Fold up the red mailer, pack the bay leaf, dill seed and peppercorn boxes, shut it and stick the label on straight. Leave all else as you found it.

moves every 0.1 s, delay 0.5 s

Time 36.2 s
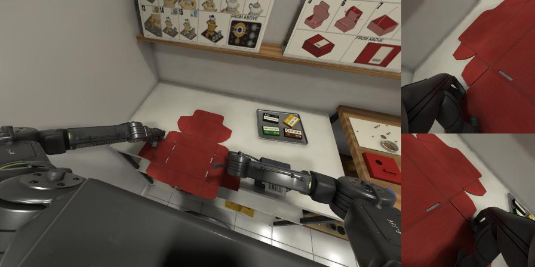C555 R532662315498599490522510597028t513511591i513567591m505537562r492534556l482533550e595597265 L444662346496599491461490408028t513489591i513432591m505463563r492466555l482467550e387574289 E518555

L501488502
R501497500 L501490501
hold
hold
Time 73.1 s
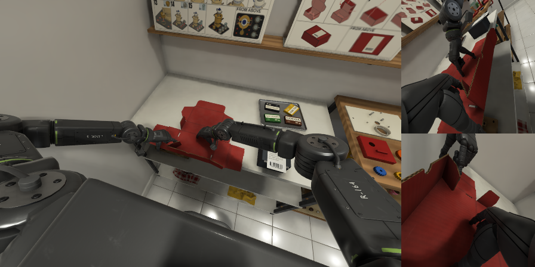C555 R505659347499600501421499561058t514490602i513585605m505537562r492534556l482533550e573582288 L461651334508600504409509460059t513509604i512411604m505463563r492466555l482467550e386565291 E518555

Li500501501e498505492
hold
Li500502501
hold
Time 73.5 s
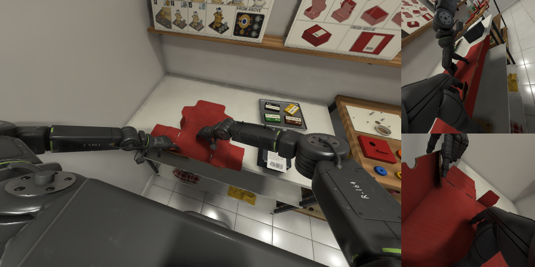C555 R505658347499600501421499561058t514490602i513585605m505537562r492534556l482533550e573582288 L462651326508600503408509461059t513509604i513412604m505463563r492466555l482467550e384567287 E518555

hold
hold
hold
Li500502500
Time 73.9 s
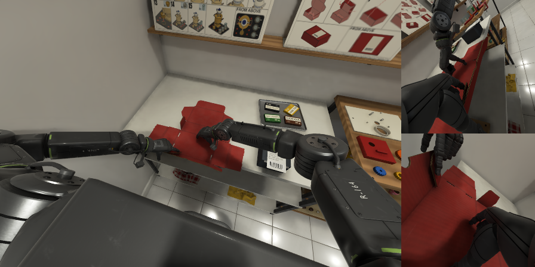C555 R505659347499600501421499561058t514490602i513585605m505537562r492534556l482533550e573582288 L462652325508600504408509461059t513509604i513412604m505463563r492466555l482467550e384570285 E518555

hold
Li501502500
Li501501500e499504496
Lm499501500e499510491
Li500503501e498514487
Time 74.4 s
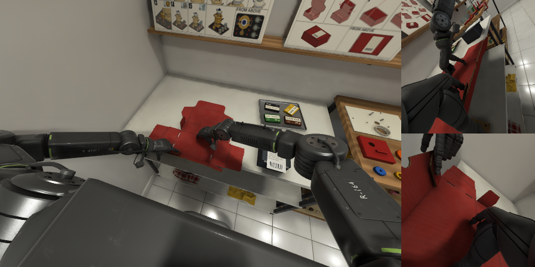C555 R505659347499600501421499561058t514490602i513585605m505537562r492534556l482533550e573582288 L462652324508600504408509461058t513509604i513413604m505463563r492466555l482467550e384570285 E518555

Li500504501m500500499e499518484
Li500505501m501500500e499521480
L500500500i500506501e500526476
Li500506501e502532471
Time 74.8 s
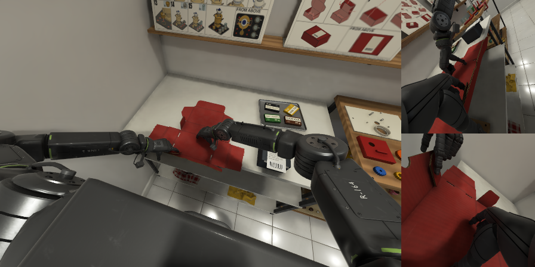C555 R505659347499600501421499561058t514490602i513585605m505537562r492534556l482533550e573582288 L462652325508600503408509461057t513509604i513414604m505463563r492466555l482467550e383570284 E518555

Li500506502e506538466
L499500500i501506502e511545461
Li501506501e517550457
Li501506501e525555455
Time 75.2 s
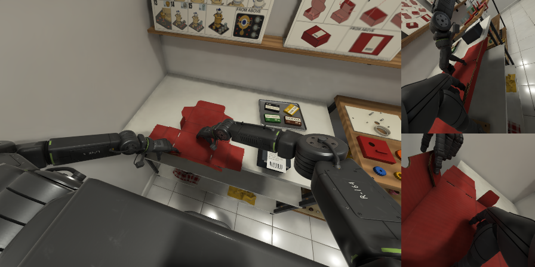C555 R505659347499600501421499561058t514490602i513585605m505537562r492534556l482533550e573582288 L462652324508600503408509461055t513509604i513418605m506464562r492466555l482467550e383576278 E518555

Li501504501e534557455
L499501500e542557457
L499498503t500493500i499501498e541547470
L499493511t500489496i499507487e529531489
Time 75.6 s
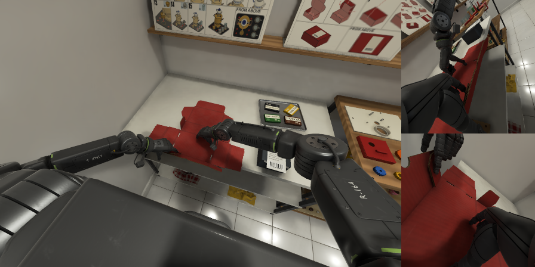C555 R505659347499600501421499561058t514490602i513585605m505537562r492534556l482533550e573582288 L463652325509600503408509461054t513509604i513421606m506464562r492466555l482467550e385589268 E518555

L499488515t500486490i499507486
L499485514t500488487i501506487
L498481512501499501500t500491489i500501494
Rt501503501 L497475512t500497495i501502498
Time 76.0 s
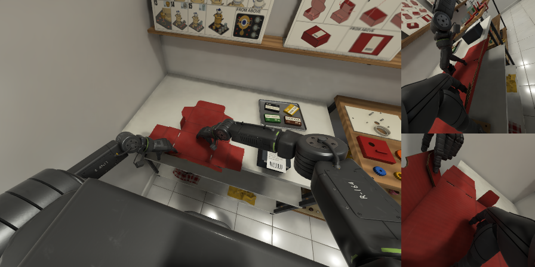C555 R505659347499600501421499561058t514490602i513585605m505537562r492534556l482533550e573582288 L462652325509600503408510461052t513508604i513423607m506464562r492466555l482467550e396606255 E518555

L495472512501497500500t500499499
L492473512501496498500t500499500i500501500
L488480509502492496500
L483490505504488493500
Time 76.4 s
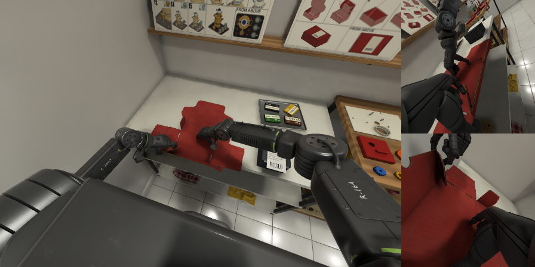C555 R505659347499600501421499561058t514490602i513585605m505537562r492534556l482533550e573582288 L462648329508600503408509461031t513491592i513431592m506464562r492466555l482467550e400609256 E518555

Ri501491502 L478500501506484491500
L474508499508481490500
L472512498508480489500
L472514498508479489500
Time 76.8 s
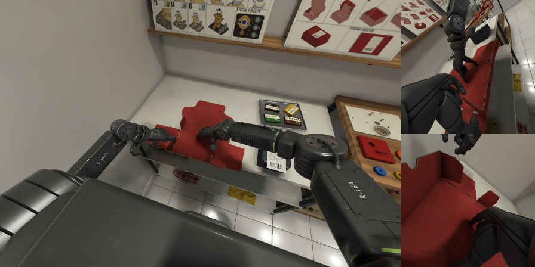C555 R505659347499600501421499561058t514490602i513584605m505537562r492534556l482533550e573582288 L460640333509599505410511458029t513489591i513432591m506464562r492466555l482467550e398608259 E518555

L471518501509480489500
L471524507510480489500
L472530514511482489500
L474536521512485490500
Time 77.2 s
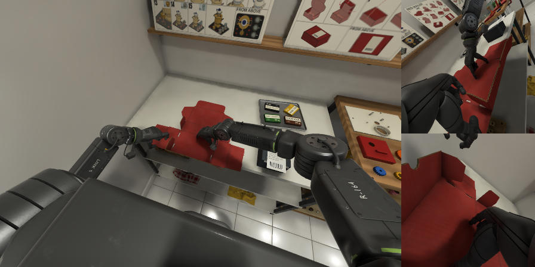C555 R505659347499600501421499561058t514490603i513585605m505537562r492534556l482533550e573582288 L453641333518597514421523444028t513489591i513432591m506464562r492466555l482467550e401609247 E518555

Ri502491502 L478539525511490492500
L483539526509495494500
L488534523506499496500
Ri501492502 L492526518504501498500
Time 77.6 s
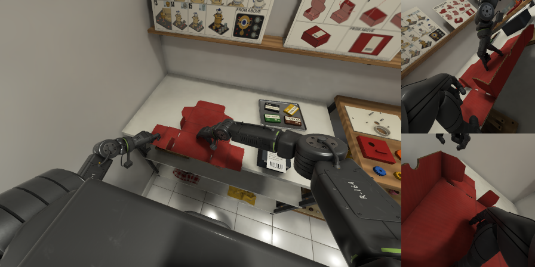C555 R505659347499600501421499562058t514490603i513585605m505537562r492534556l482533550e573582288 L445647335526592528437538432028t513489591i513432591m506464562r492466555l482467550e407613236 E518555

L498518519502504499500
Rt501503500 L505510525501508500500
L509501527500510500500
L508492521500509500500
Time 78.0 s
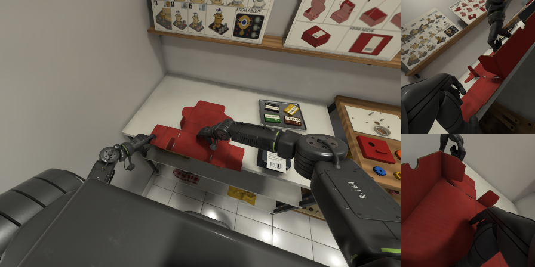C555 R505659347499600501421499562058t514490603i513585605m505537562r492534556l482533550e573582288 L439658343531587539446550432028t513489591i513432591m506464562r492466555l482467550e414618240 E518555

Rt501504501i501493501 L505482513500507500500
Rt502504501 L502472506500506500500
L504464503500507500500
L507458501500508500500
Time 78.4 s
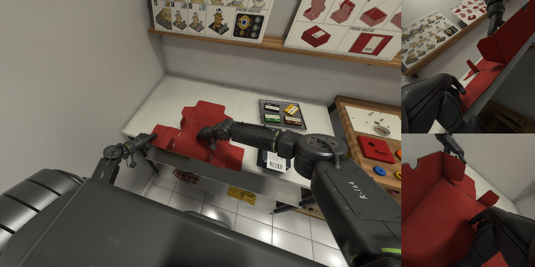C555 R505659347499600501421499562058t514490602i513585605m505537562r492534556l482533550e573582288 L439663350535585539443552436028t513489591i513432591m506464562r492466555l482467550e415620249 E518555

Ri501492502 L513455500499509501500e481488506
Ri501491502 L519453500498509503500t499499499
L525454499496509505500
Ri501490503 L532455497496508506500
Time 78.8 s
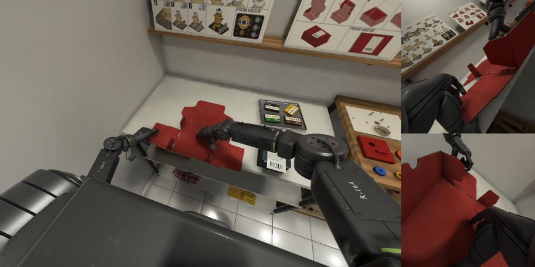C555 R505659347499600501421499562058t514490602i513585605m505537562r492534556l482533550e573582288 L440656353537586536438552441028t513489591i513432591m506464562r492466555l482467550e412618253 E518555

L538459494496508505500
Ri502490502 L544465491497507504500
L548472489498507502500
Rt501504501i503492502 L552479487499506502500
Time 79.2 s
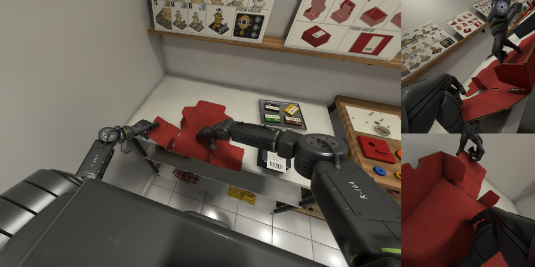C555 R505659347500600501421499562058t514490602i512585604m505537562r492534556l482533550e573582288 L445642353538587531432549446028t513489591i513432591m506464562r492466555l482467550e405614256 E518555

L546486487499505501500
L534492490499504500500
L519494495499503501500
Rt500503500 L506493499498501503500
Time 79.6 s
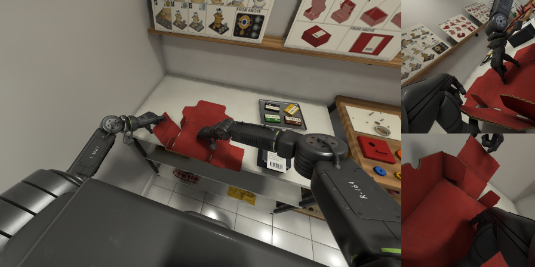C555 R505659347500600501421499562058t514490602i512585605m505537562r492534556l482533550e573582288 L457631351535590525425543449028t512489590i513432591m506464562r492466555l482467550e401610260 E518555

L496489503496501506500
L489483506494501510500t501501500
Ri502492502 L486481508493501512500
L486482508493500511500
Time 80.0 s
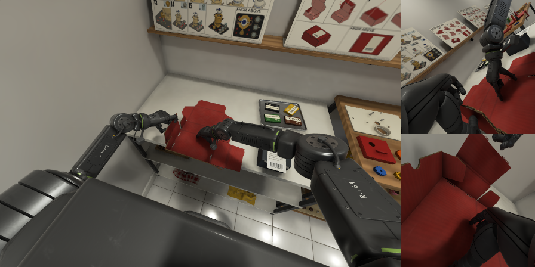C555 R505659347500600501421499562058t515491603i513585605m505537562r492534556l482533550e572582288 L468628348535591522423542452028t512489590i513432591m506464562r492466555l482467550e402610264 E518555

L490487506495500508500
Ri503493502 L494492503497499505500
L497496501
hold
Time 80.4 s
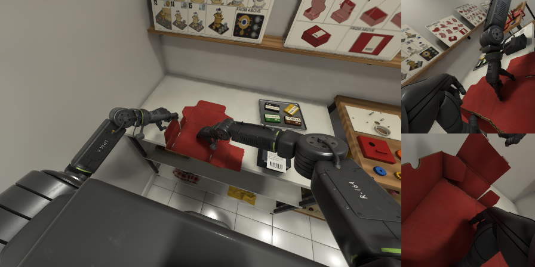C555 R505659347500600501421499562058t514490602i513585605m505537562r492534556l482533550e573582288 L466624349528594517419533451028t513489590i513432591m506464562r492466555l482467550e399606269 E518555

hold
hold
Ri503493501
hold
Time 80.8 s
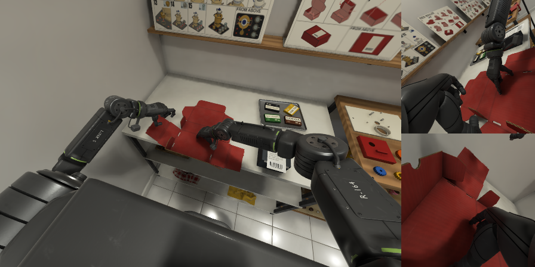C555 R505659347500600501421499562058t515490602i513585605m505537562r492534556l482533550e573582288 L463621350521597513417525450028t513489590i513432591m506464562r492466555l482467550e397603273 E518555

hold
hold
Ri502492502
Rt499504501i502490503
hold
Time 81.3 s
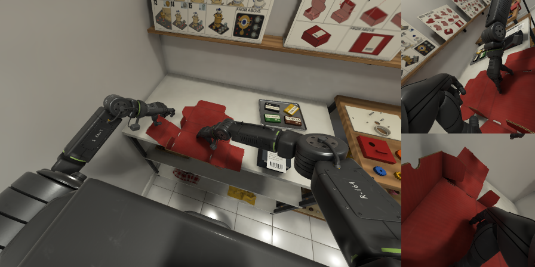C555 R505659347500600501422499562058t515490602i513586605m505537562r492534556l482533550e573582288 L463621350521597513417524450028t513489590i513432591m506464562r492466555l482467550e397603274 E518555

hold
Ri503490502
hold
hold
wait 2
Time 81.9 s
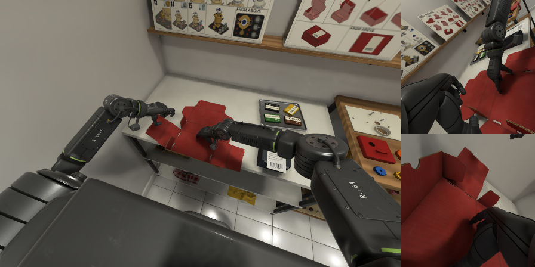C555 R505659347499600501422499562058t514490602i513585605m505537562r492534556l482533550e573582288 L463621350521597513417524450028t513489590i513432591m506464562r492466555l482467550e397603273 E518555

hold
hold
hold
Rt499504500
hold
hold
Rt498504501
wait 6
Rt498503500
hold
hold
hold
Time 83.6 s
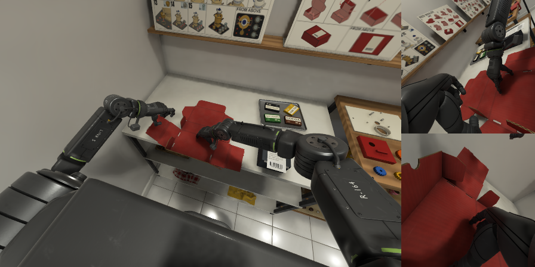C555 R505659347499600501422499562058t514490602i513585605m505537562r492534556l482533550e573582288 L463621350521597513417524450028t513489590i513432591m506464562r492466555l482467550e397603273 E518555

hold
hold
Rt497504500
hold
hold
hold
Rt497504501
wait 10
Rt496504500
hold
hold
hold
hold
hold
hold
hold
hold
Rt496504501
hold
hold
hold
hold
hold
hold
Rt495504500
hold
hold
hold
Rt496505502i503490503 L502500500500501500500i500499500
R502506497t498509502i500491499 L505502499499503501500t501506504i500494505
R502502497499500499500t499515496i500485489 L510504497499506503500t500510510i500488512
R503495497499504499500t499519488i500486488 L519507494498511505500t500513513i500484513
R504486499500509500500i501487488 L527509492498516507500t498516508i500488507
R507476500501512501500i500498495 L533512490497520509500t501512504i500492501
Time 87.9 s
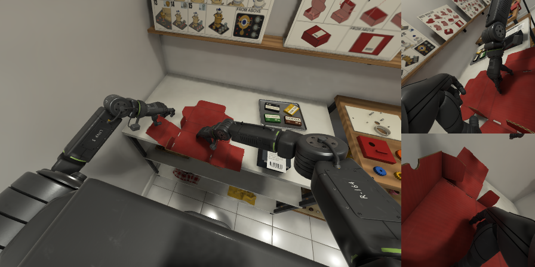C555 R505659347499600501422499562058t514490602i513585605m505537562r492534556l482533550e573582288 L463621350521597513417524450028t513489590i513432591m506464562r492466555l482467550e397603274 E518555

R514471501502512501500t501503497i500501500e520483499 L535514489496522510500t500506500e517497533
R528474501502505502500t501511498i501490498m500500499r500500498l500500499 L534522489496520510500t500503500e517496533
R543481503503497503500t500500499i500499499m499500500r500500499 L530531492496517510500e515495530
R556489504503489504500t500504500i501494498m500500499 L523545496497512509500e514499521
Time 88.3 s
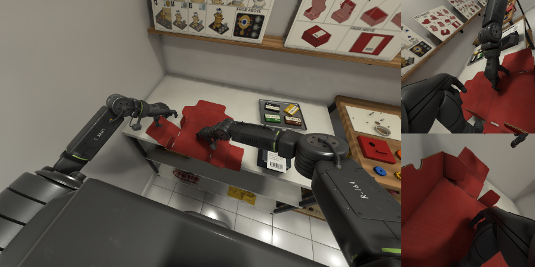C555 R505659346500600500423500564035t512505597i513570595m505537562r492534556l482533550e574581288 L466622349518598510413521455048t513501602i512415604m506464562r492466555l482467550e399602277 E518555

R562496506504484505500t500496499i499504500m500500501r500500501 L516557499498507508500e516506512
R560508510504482505500l500500501 L510563500499503506500
R553518512504483504500 L505564499500501504500
R540525511503486504500t500499500 L503554499
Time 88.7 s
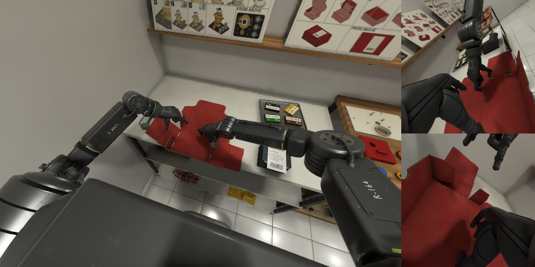C555 R510651347499600502430498571024t513514591i513565592m505537562r492534555l482533550e582576286 L476628346510599503404510475059t513510603i512412604m506464562r492466555l482467550e403601286 E518555

R528524509502490503500 L501543499
R515518505 L500531499
L500522499
L500515499
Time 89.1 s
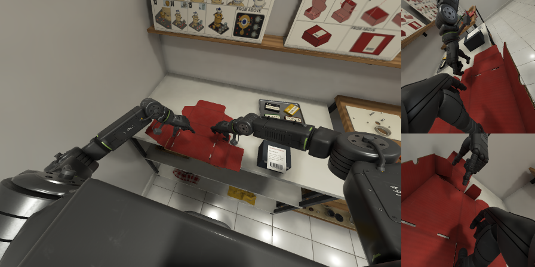C555 R527651349494600504420493559028t513511590i513567591m505537562r492533555l482533550e590578280 L481644346502600500402502482060t513511603i512412604m506464562r492466555l482467550e408604289 E518555

R501501499 L500509499
L500507498
Lt501498501
L499507499t501497501i501499500
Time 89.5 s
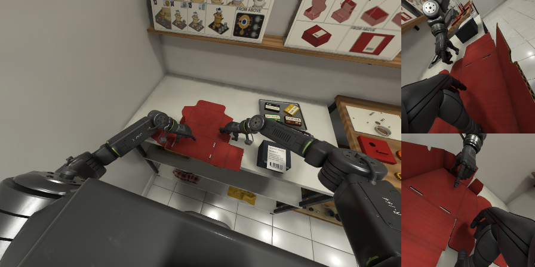C555 R536657352491599505414489550028t513511590i513567591m505537563r492534556l482533550e588587278 L481658346501600500402500483060t513511603i512412604m506464562r492466555l482467550e411607287 E518555

hold
Lt501496501i502498499
hold
Lt501495502
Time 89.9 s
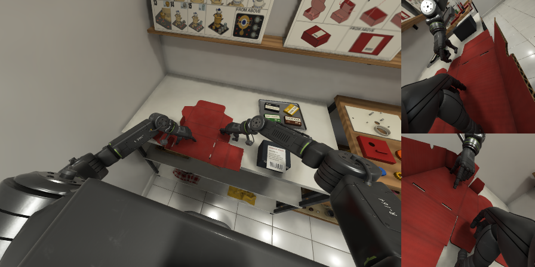C555 R536658353491599505414489550028t513511590i513567591m505537563r492534556l482533550e587587279 L481660346500600501402501482062t512513602i512412604m506464562r492466555l482467550e411608288 E518555

hold
Lt501494502
R499500500
Lt501494502
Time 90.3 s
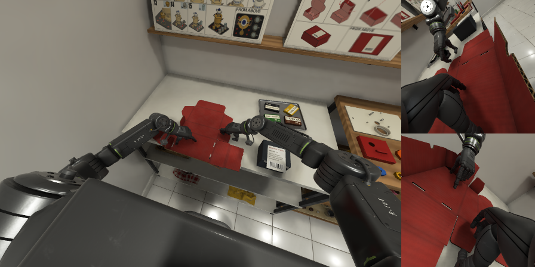C555 R536658353491599505414489550028t513511590i513567591m505537563r492534556l482533550e587587279 L481660347500600501402500482062t512513602i513412604m506464562r492466555l482467550e411608288 E518555

hold
Lt501493502
Li501497499
hold
Lt501492502
hold
R499502501
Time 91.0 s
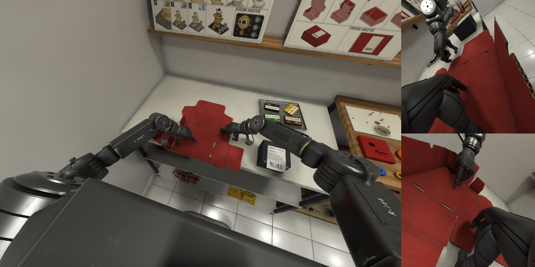C555 R536658353491599505414489550028t513511590i513567591m505537563r492534556l482533550e587587279 L481660347500600501402500482062t513512603i513412604m506464562r492466555l482467550e411608288 E518555

R498508503
R496511503
R496511503 Lt501491502
R495508502 Lt501491503
R495505502
R494502502 Li501499499
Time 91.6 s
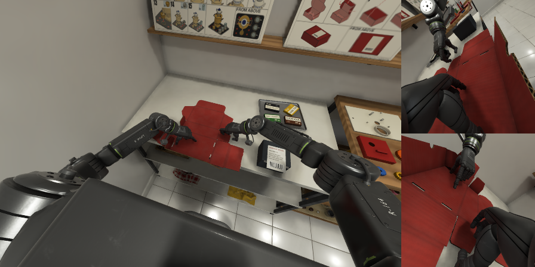C555 R536658353491599505414489550028t513511590i513567591m505537563r492534556l482533550e586588279 L481660347500600501402500482062t513512603i513411604m506464562r492466555l482467550e411608288 E518555

R493500502 Lt501491502
R494500502
Lt501491502i501499499
R497500501
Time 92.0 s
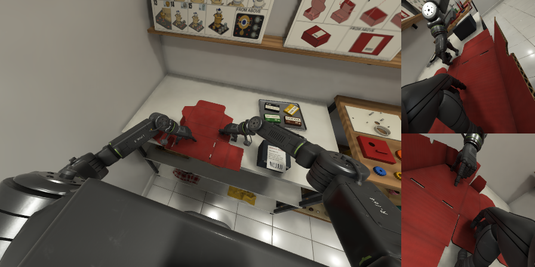C555 R535662354491599505414489550028t513511590i513567591m505537563r492534556l482533550e583590280 L481660347500600500402500482062t513511603i513410604m506464562r492466555l482467550e411608288 E518555

R497498500 Lt501491502
R497494500 Lt501492502
R497489500t500502499 Lt500493502
R495483501 Lt500494501
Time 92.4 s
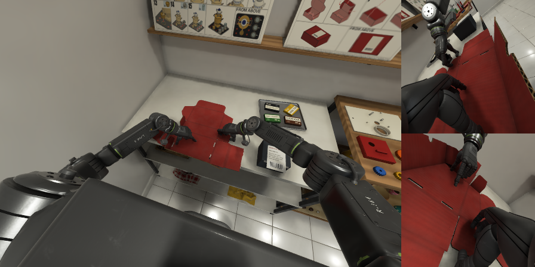C555 R533662355491599505414490550029t513510591i513567591m505537563r492534556l482533550e581590281 L481660347500600501402500482061t513512603i513411604m506464562r492466555l482467550e411608288 E518555

R493479502t501503499
R489477503t501503499 Li500498499
R486477505t501504499
R486481505 Li501497498
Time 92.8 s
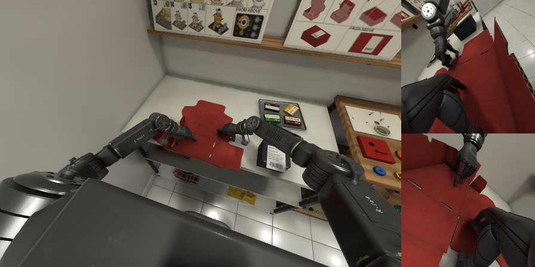C555 R533661355491599505414490550030t513509591i513567591m505537563r492534556l482533550e582589281 L481660347500600501402500482061t513512603i513411604m506464562r492466555l482467550e411608288 E518555

R487486504t501504498e497490507
R492491502t501504498 Li502496498
R500492499
R510501495 Li502496498
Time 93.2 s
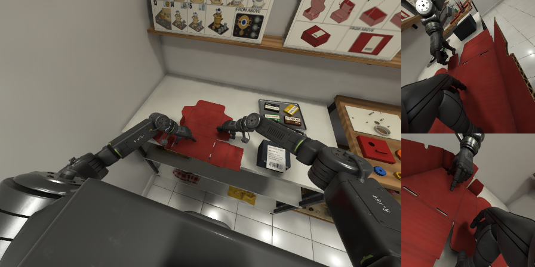C555 R531655356491599506414490550030t512509591i513567591m505537563r492534556l482533550e584585282 L481660347500600501402500482062t512512602i512411604m506464562r492466555l482467550e411608288 E518555

R519513492 Li501496498
R521525492t500498500 Lt500495501i501496498
R516535494t499497501 Li501496498
R505533498 Li501496498
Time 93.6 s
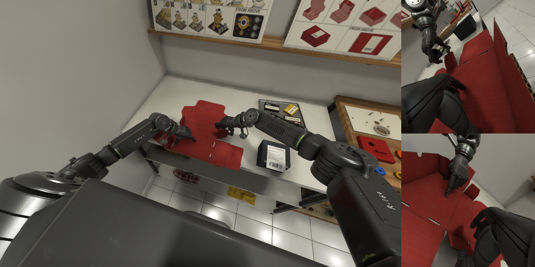C555 R529650357491599505414490550027t513512590i513567591m505537563r492534556l482533550e584582283 L481660347500600501402500482062t512512602i512411604m506464562r492466555l482467550e411608288 E518555

R493522502 Li501496498
R486506504 Li501495498
R485490505 Li501495497
R484482507501501501500e497488508
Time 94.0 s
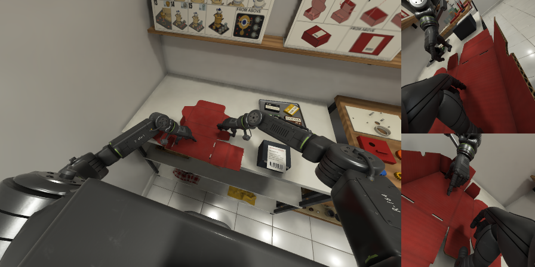C555 R534654355491599505414489550026t514513590i513567591m505537563r492534556l482533550e586586280 L481659347499600500402499482062t513511602i513410603m506464562r492466555l482467550e411608288 E518555

R481481511503503504500
R476482515504505506500
R473482517505508507500
R471483518505511508500
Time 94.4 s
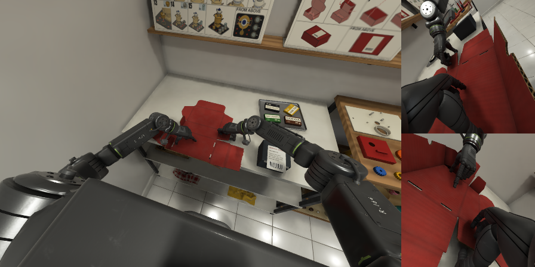C555 R532660355491599505414489550028t513511590i513567591m505537563r492534556l482533550e582589281 L481659347499600500402499482062t513511602i513410603m506464562r492466555l482467550e411608288 E518555

R469487517506512508500 Li500496498
R469495517506513508500
R472503516506513507500
R475510514505513506500 L501507498500500499500t500495501
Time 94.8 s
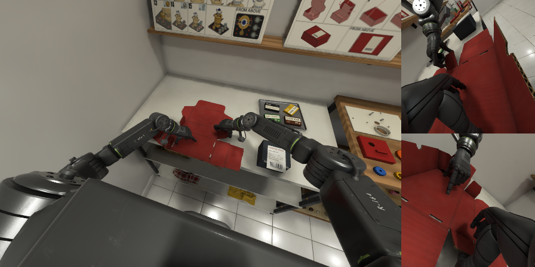C555 R526655359487599508416485552028t513511591i513567591m505537563r492534556l482533550e580587283 L481660347499600500402499482062t513511602i513410603m506464562r492466555l482467550e411608288 E518555

R480515512504513504500
R485516510503513503500
R490516507502511501500t501500500
R494513504501508501500e486499504 Lt500495501
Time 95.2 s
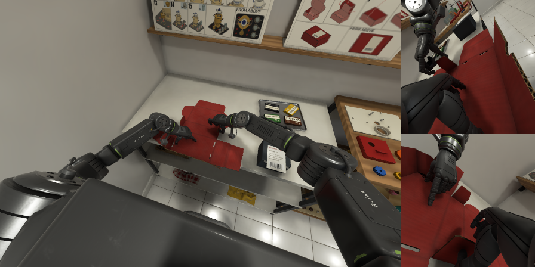C555 R517651364481597516425475561029t513511591i513567591m505537563r492534556l482533550e575588284 L481660347499600500402499482062t513511602i513410603m506464562r492466555l482467550e412608288 E518555

hold
hold
hold
hold
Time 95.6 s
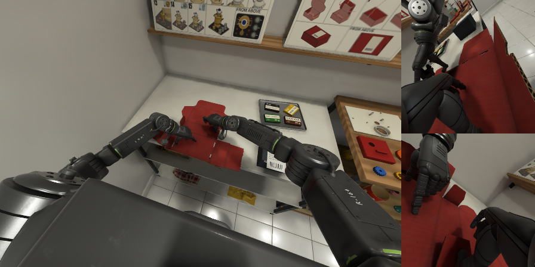C555 R511655368479595522435470570028t513511591i513567591m505537563r492534556l482533550e569590285 L481660347499600500402499482062t513511602i512410603m506464562r492466555l482467550e412608288 E518555

Li501495498
hold
hold
Li501497498
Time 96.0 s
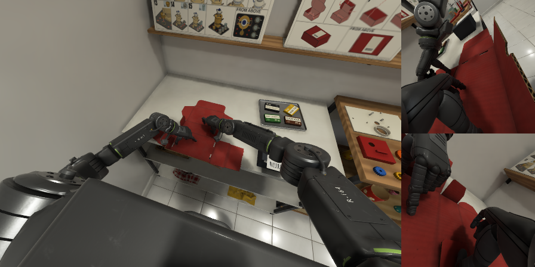C555 R510658369480595524439469573028t513511591i513567591m505537563r492534556l482533550e567589286 L481660347499600501402499482062t513511602i512410603m506464562r492466555l482467550e412608288 E518555

Li501499499
Li501500499
Li501500500
Rt499501499
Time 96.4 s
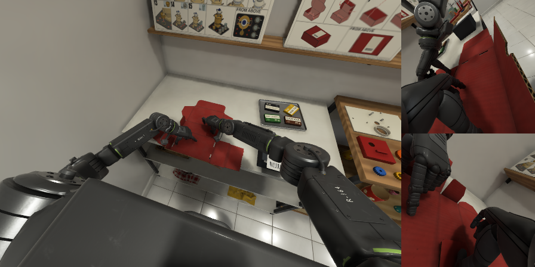C555 R510658369480595524439469573028t514511591i513567591m505537563r492534556l482533550e566589286 L481660347499600500402499482064t513512602i513407602m506464562r492466555l482467550e412608288 E518555

Li501500500
Re500508496
Rt499500500e499512493 Li501501500
R500499499t500497501i500502501e500515491
R500493499t501491506i500508507e504510493
R501484499t501484512i500513513
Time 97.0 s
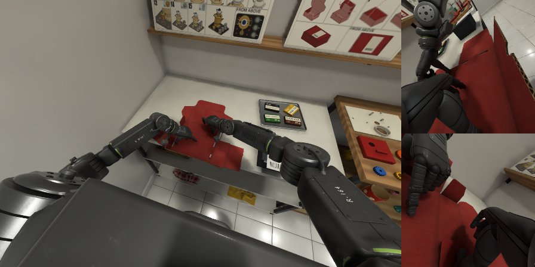C555 R510658369480595524439469573028t513511590i513567591m505537563r492534556l482533550e566589286 L481660347499600500402499482063t513512602i513408603m506464562r492466555l482467550e412608288 E518555

R501468499t499481512i500516512
R502455496t498483506i500511506
R505452487499501499500t501491501i500505501 Li500501500
R509456475497502498500t501498500
